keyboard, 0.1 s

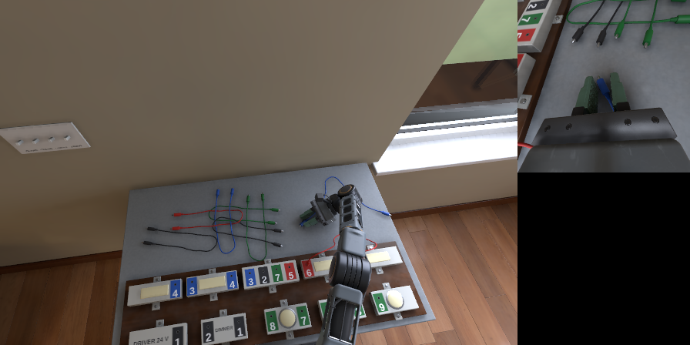R 203 992 431, -83 46 -31, -34 0 94, 23. Base. Camera 1003, 2 84 55, 100 -2 0

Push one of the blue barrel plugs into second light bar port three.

> x23
